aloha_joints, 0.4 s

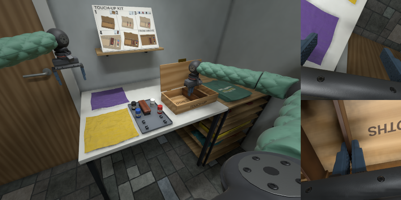R joints 61 90 -63 98 90 -88 17, 616 -760 63, 0 0 -100, 16 99 0, 5. L joints 101 14 -88 70 98 -97 57, 904 -66 247, 0 0 -100, 0 100 0, 110. Torso joints 541. Base. Head -35 32. Camera 135 -58 521, 69 -48 -54, -57 -82 0
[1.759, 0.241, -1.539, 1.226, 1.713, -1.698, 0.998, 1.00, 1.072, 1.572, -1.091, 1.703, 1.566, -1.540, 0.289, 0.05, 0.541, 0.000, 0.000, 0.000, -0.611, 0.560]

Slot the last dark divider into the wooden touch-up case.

[1.759, 0.241, -1.539, 1.227, 1.713, -1.698, 0.998, 1.00, 1.058, 1.572, -1.099, 1.703, 1.564, -1.519, 0.289, 0.00, 0.541, 0.000, 0.000, 0.000, -0.609, 0.560]
